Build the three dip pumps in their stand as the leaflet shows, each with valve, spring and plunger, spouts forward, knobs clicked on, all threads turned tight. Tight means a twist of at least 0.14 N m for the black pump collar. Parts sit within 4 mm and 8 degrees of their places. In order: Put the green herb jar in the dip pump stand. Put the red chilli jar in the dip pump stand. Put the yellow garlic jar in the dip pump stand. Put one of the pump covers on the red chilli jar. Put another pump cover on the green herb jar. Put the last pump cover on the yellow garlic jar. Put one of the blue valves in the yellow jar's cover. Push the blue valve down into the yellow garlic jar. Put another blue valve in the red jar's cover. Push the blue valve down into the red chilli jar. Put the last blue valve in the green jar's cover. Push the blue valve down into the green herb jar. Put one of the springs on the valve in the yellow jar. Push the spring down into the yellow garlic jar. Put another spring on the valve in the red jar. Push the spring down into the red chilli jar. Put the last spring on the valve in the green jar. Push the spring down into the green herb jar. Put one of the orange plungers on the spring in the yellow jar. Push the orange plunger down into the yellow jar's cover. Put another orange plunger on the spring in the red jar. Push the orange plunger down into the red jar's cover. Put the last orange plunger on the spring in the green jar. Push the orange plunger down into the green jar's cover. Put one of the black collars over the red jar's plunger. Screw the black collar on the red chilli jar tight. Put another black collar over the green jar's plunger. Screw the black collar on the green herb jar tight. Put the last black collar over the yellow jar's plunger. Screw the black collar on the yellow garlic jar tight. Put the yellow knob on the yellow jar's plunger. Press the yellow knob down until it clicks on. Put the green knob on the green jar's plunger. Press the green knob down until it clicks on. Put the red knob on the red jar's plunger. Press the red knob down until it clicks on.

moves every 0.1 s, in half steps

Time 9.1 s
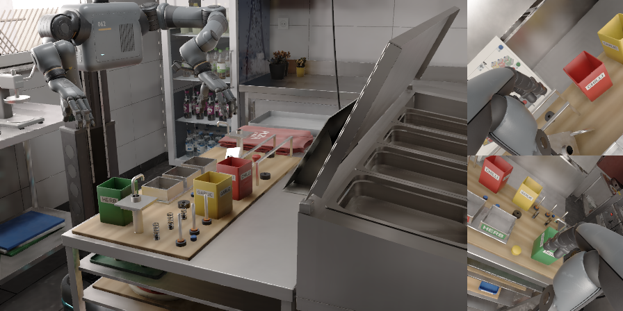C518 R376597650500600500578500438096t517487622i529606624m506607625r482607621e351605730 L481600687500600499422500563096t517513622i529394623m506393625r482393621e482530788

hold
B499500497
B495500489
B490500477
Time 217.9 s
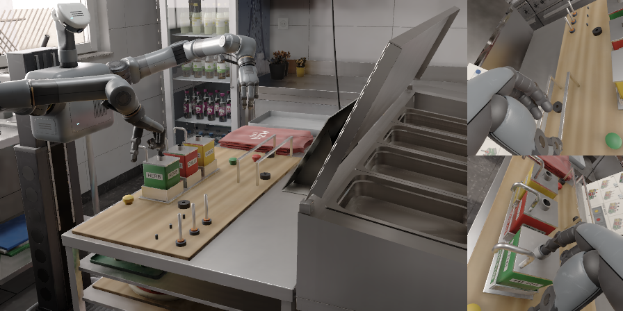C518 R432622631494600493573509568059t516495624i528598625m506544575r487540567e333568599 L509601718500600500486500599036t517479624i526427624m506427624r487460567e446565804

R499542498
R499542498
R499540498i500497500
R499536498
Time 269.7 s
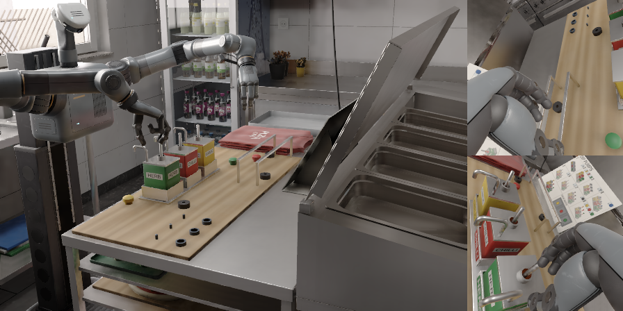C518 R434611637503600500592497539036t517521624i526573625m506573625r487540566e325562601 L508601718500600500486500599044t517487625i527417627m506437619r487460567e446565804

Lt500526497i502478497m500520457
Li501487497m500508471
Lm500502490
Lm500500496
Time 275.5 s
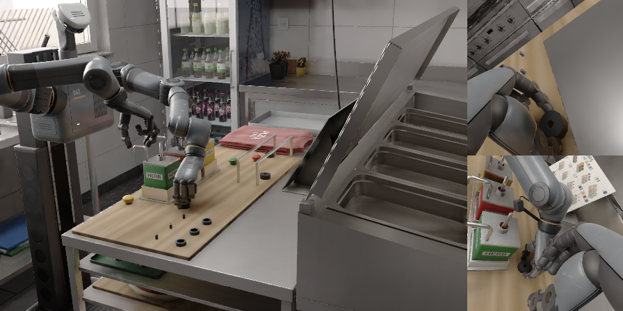C518 R429604608497600499588503547036t517521624i526573625m506573625r487540566e322560602 L459654619500600500529500596020t517479624i526430625m506456574r487460566e443592725

Lm500500497r500500497
Lt502489498i499511497m500500497r500500497
Lm500500497r500500497
Li499510498m500500497r500500497
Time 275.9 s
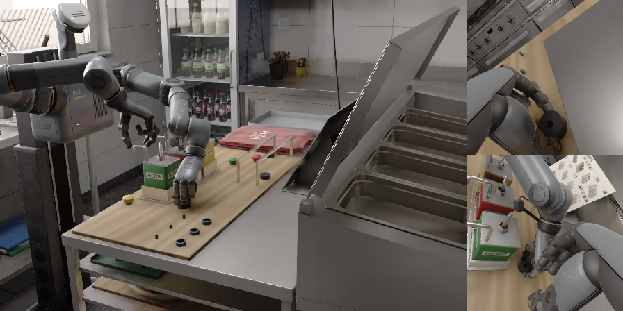C518 R429604608497600499588503547036t517521624i526573625m506573625r487540566e322560602 L459654619500600500529500596019t516478623i526431625m506456570r487460562e443592725

hold
Lm500500497r500499497
L500492500
L500478500
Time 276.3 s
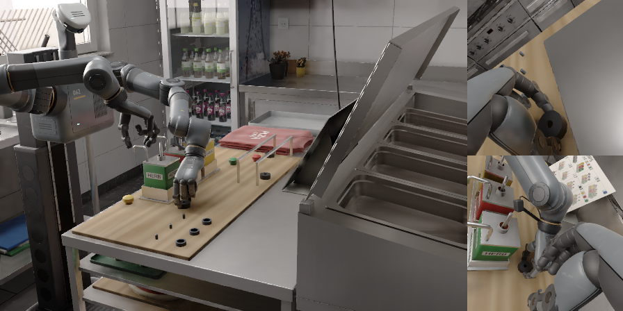C518 R429604608497600499588503547036t517521624i526573625m506573625r487540566e322560602 L459653619500600500529500596019t516478623i526430625m506456567r487459558e443591725

L501462502498494501500m500500497r500499498
L501448502500484500500
L501438502500474500500e519452521
L500432500500466500500
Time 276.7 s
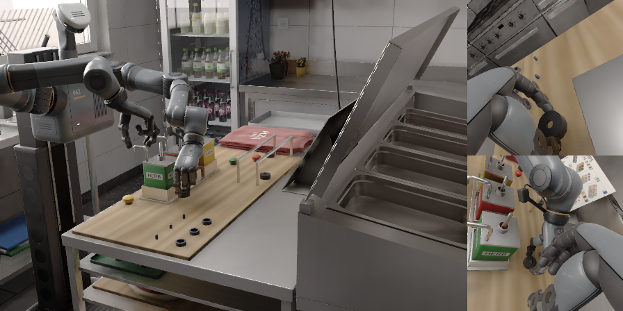C518 R429604608497600499588503547036t517521624i526573625m506573625r487540566e322560602 L459643619500600500518500598019t516478623i526430625m506456564r487458557e446584728

L500432500500462500500
L498434501500462500500
L500436504501462502500
L501440509501462502500
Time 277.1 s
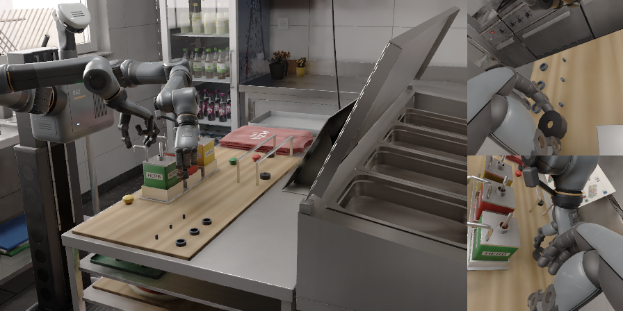C518 R429604608497600499588503547036t517521624i526573625m506573625r487540566e322560602 L459628619499600500490500600019t516478623i526430625m506456564r487458557e448573732

L500444516500462500500e502448524
L498450524500462500500e502448524
L497456534500462500500
L495462544500462500500
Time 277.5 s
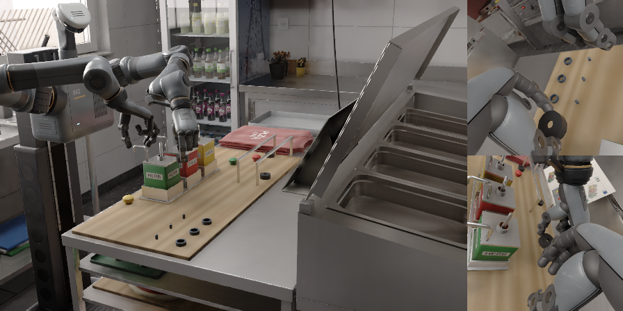C518 R429604608497600499588503547036t517521624i526573625m506573625r487540566e322560602 L459617624499600500462500593019t516478623i526430625m506456564r487458557e449563738

L497466550501462502500
L496470558501462502500
L495474560501462502500
L495476560501462502500t504490498i499511497m500499499r500499500
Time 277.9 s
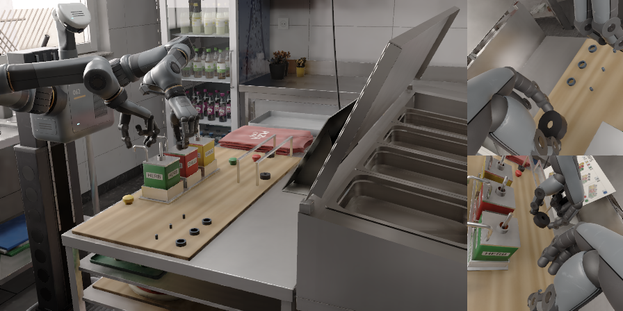C518 R429604608497600499588503547036t517521624i526573625m506573625r487540566e322560602 L458611636499600500438499578019t516478623i526430625m506456564r487458557e450556747

L495474560501462502500
L494474561501462502500e495466535
L494474561503462501500
L495476563503462501500
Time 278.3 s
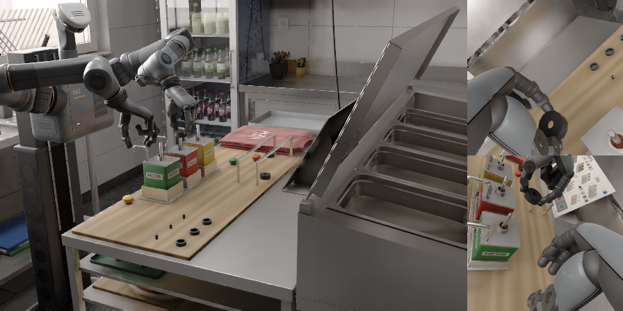C518 R429604608497600499588503547036t517521624i526573625m506573625r487540566e322560602 L457605650498600499418499557020t517479623i526431625m506455563r486457556e450549755

L494476561503462501500
L495474560501462502500
L495476560501464502500
L495480560503464501500
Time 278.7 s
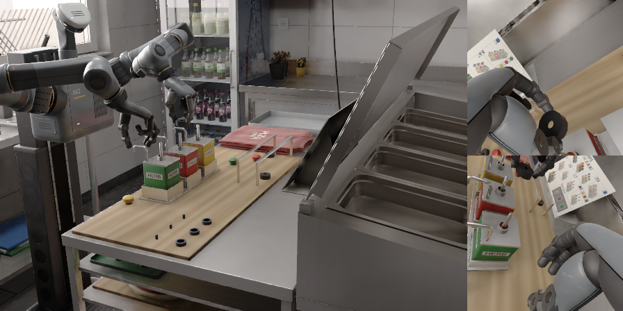C518 R429604608497600499588503547036t517521624i526573625m506573625r487540566e322560602 L456600663498600498405498532020t517479623i526431625m506455563r486457556e449545763

L495492547503472501500t501489498i499510498e491482517
L496516525503484501500e497494506
L499526510e502504499
hold
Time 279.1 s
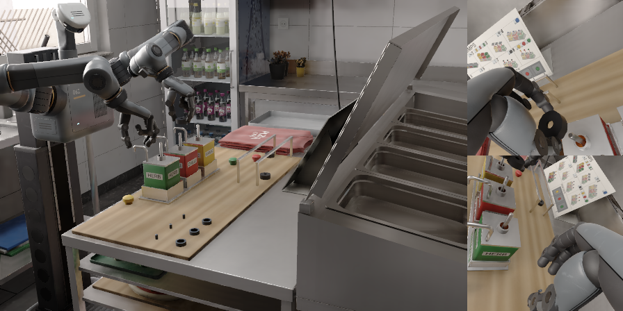C518 R429604608497600499588503547036t517521624i526573625m506573625r487540566e322560602 L455602670498600499402498519019t516479623i526431625m506455563r486457556e448543765

hold
hold
hold
L500500500500498500500
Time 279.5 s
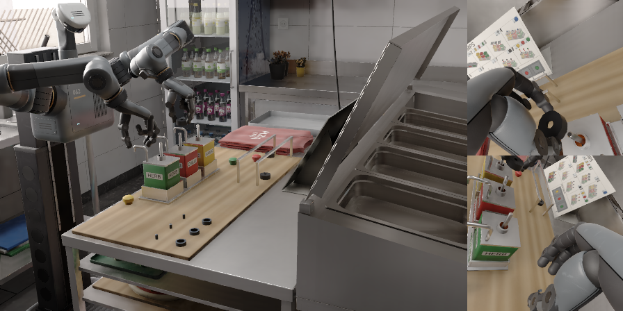C518 R429604608497600499588503547036t517521624i526573625m506573625r487540566e322560602 L455602670498600500402498519019t516479623i526431625m506455563r486457556e448543765

hold
L499504498
L496506498
L495508499
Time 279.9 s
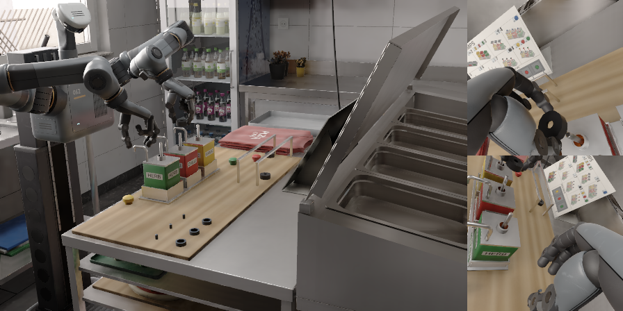C518 R429604608497600499588503547036t517521624i526573625m506573625r487540566e322560602 L455603670498600500402498518019t516479623i526431625m506455563r486457556e448543764

L495508499
L494508497499500498500
L494510497
L495510499
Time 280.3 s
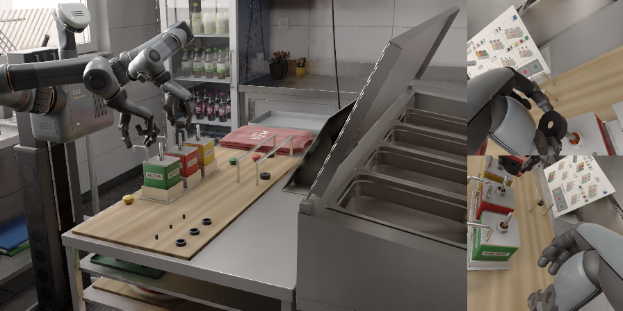C518 R429604608497600499588503547036t517521624i526573625m506573625r487540566e322560602 L453605669499600499402499518019t516479623i526431625m506455563r486457556e448544763

L496508498
L496508498
L497510499
L497510499
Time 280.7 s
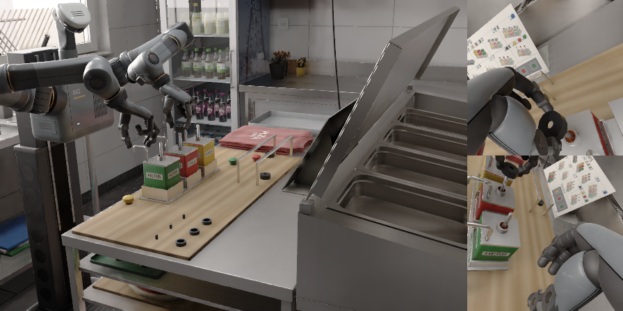C518 R429604608497600499588503547036t517521624i526573625m506573625r487540566e322560602 L453607668499600499402499518019t516479623i526431625m506455563r486457556e448545762

L497510499
L497510499
L497508499
L497508499
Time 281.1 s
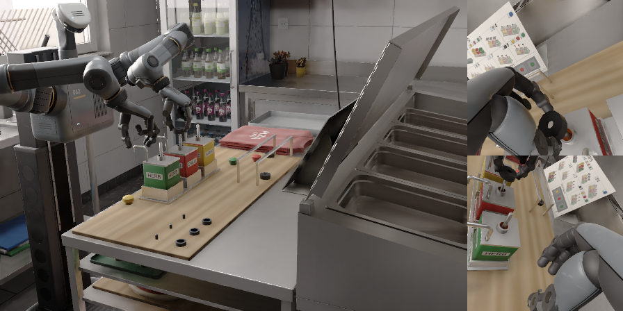C518 R429604608497600499588503547036t517521624i526573625m506573625r487540566e322560602 L452609668499600499402499518019t516479623i526431625m506455563r486457556e449546762

L497510499
L501510502
L504508502
L504506502499500498500
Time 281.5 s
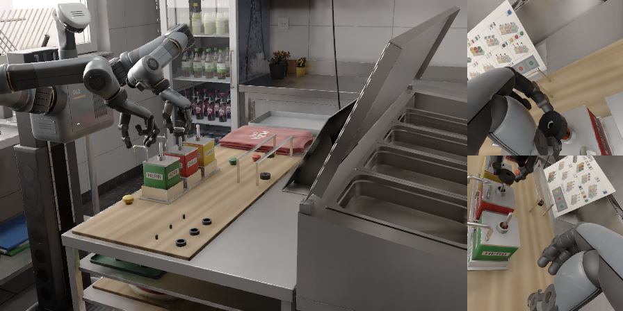C518 R429604608497600499588503547036t517521624i526573625m506573625r487540566e322560602 L452611668499600499402499518019t516479623i526431625m506455563r486457556e449546762

L504506502
L504504502
L503504501
L500504500
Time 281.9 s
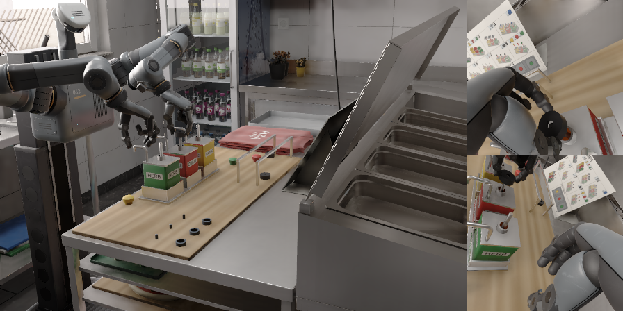C518 R429604608497600499588503547036t517521624i526573625m506573625r487540566e322560602 L453612669499600499402499518019t516479623i526431625m506455563r486457556e450547762

L498506501t503489498i499511497
L498506501
L497508499
L499508498
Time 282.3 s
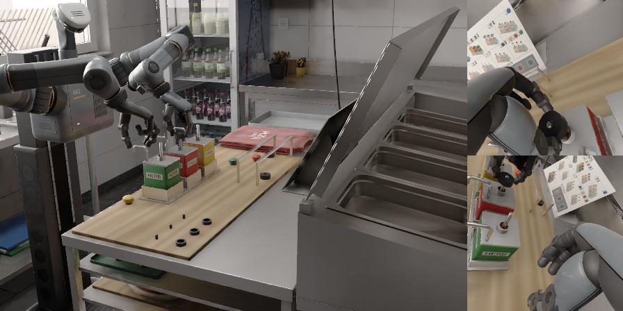C518 R429604608497600499588503547036t517521624i526573625m506573625r487540566e322560602 L453614669499600499402499518019t517479623i526431625m506455563r486457556e450548761

L500510500
L501510502
L498508501
L500508500
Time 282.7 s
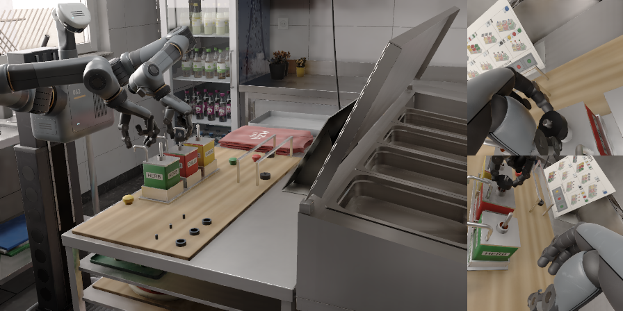C518 R429604608497600499588503547036t517521624i526573625m506573625r487540566e322560602 L453616669499600499402499518019t517479623i526431625m506455563r486457556e450548761

L500510500
L500510500
L501510502e498496497
L501508502e498496497
